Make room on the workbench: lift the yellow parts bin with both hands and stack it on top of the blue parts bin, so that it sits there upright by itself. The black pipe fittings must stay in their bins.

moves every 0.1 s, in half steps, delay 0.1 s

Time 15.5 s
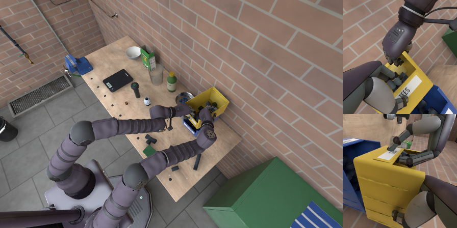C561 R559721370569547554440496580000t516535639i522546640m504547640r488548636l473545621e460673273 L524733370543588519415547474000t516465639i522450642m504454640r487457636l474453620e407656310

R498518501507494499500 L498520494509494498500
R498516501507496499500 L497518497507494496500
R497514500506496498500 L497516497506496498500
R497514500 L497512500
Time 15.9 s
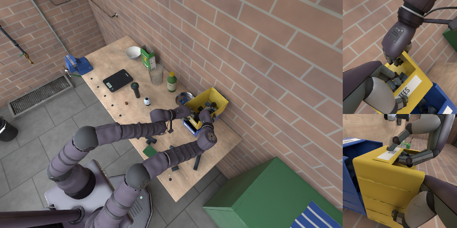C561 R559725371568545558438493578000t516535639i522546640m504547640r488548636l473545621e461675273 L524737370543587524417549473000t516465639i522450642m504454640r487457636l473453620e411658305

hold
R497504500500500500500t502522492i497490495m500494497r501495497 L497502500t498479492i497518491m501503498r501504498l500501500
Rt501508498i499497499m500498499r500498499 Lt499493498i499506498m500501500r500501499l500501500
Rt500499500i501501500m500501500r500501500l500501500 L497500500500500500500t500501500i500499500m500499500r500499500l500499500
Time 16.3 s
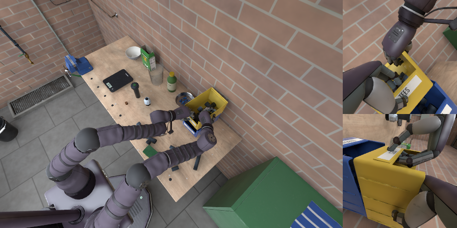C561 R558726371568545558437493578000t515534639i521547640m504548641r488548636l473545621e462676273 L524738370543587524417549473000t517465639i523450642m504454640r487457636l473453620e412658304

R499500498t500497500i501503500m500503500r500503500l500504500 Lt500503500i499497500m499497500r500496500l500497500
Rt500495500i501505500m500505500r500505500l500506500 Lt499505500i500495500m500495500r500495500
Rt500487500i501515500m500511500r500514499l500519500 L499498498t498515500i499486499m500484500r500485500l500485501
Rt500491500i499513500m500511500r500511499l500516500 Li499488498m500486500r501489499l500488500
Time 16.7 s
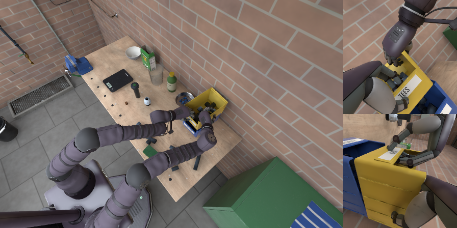C561 R559726371568545558438493578012t515527639i523554641m504554641r488555636l473554621e462676273 L524738370543587524417548473013t516472639i522442642m504446640r487449636l473447621e412658305

Ri498508500r500507500 Lt499507500i499494499m500491500r501489500
Ri498501500 Lr500493500l499494500
Li500502500
hold
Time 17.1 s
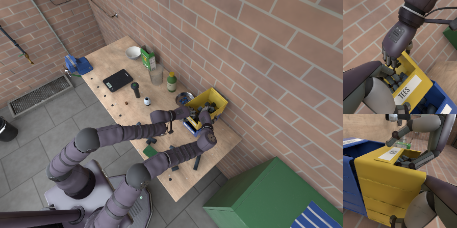C561 R559726371568545558438493578025t515522639i521562640m504562641r488562636l473565621e462676273 L524738370543587524417549473028t515480639i521437641m504437640r488437635l473435621e412658305

hold
Ll500499500
hold
L496498498
hold
hold
L497498500
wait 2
R495478497 L496478498
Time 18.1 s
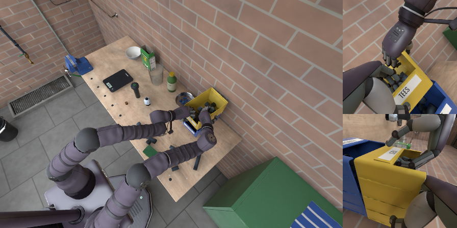C561 R559726371568545558438493578024t515522639i521562640m504562641r488562636l473565621e462676273 L524738370543587524417549473027t515479639i521437640m504437640r487437635l472434621e412658305

R492456494 L489458493
R483426486e480464488 L474434480
R471412474t500494500i500506500m500506500r500506500l500506500 L451426465t500506500i500493500m500493500r500493500l500494500
R454412453t500490500i500510500m500510500r500510500l500510500 L430430449t500508500i500491500m500491500r500491500l500492500
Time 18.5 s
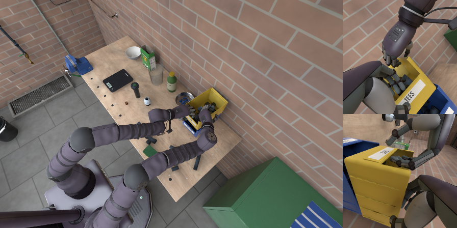C561 R556716369568544559437493578027t515521639i521563640m504563641r488564636l473566621e459670271 L520729368543587524417549474030t515481639i521436640m504435640r487435636l472432621e406652302

R441426432 L414440439l500493500
R435440421 L411452436
R438450424t500499500 L417458439
R451462440e458444452 L432468452
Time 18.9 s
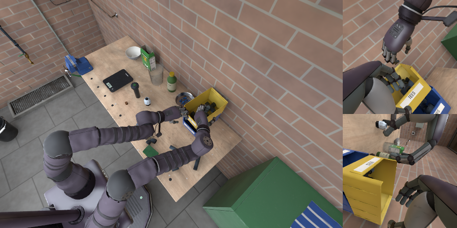C561 R546705357568544559438493578044t515512639i521572641m504572641r488572636l473575621e449654260 L506720357544587524417549474044t515487639i521428640m504428640r487428636l472426621e392642293

R466472458 L451478465
R481484477 L472488482
hold
hold
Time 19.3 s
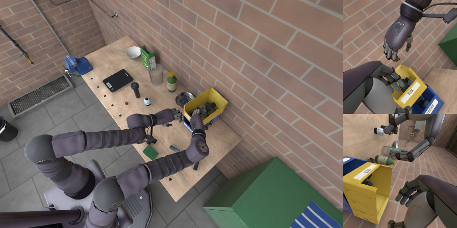C561 R542701351568544559437493578044t515512639i521572640m504572641r488572636l473575621e445649256 L500717352543587524417549473044t515487639i521428640m504428640r487428636l472425621e386639289

hold
hold
hold
hold
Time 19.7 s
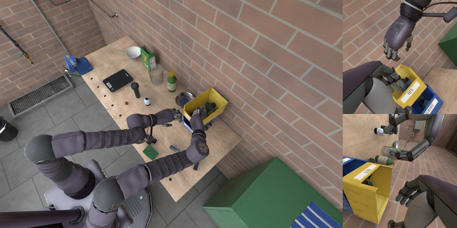C561 R542701351568545558438493578044t515512639i521572640m504572641r488572636l473575621e445649255 L500717352543587524417549473044t515487639i521428640m504428640r487428636l472425621e386639289

hold
hold
hold
hold
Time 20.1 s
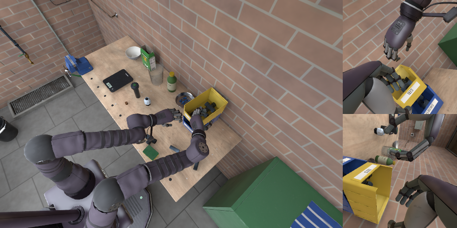C561 R542701351568545558438493578044t515512639i521572640m504572641r488572636l473575621e445649255 L500717352543587524417549473044t515487639i521428640m504428640r487428636l472425621e386639289

done
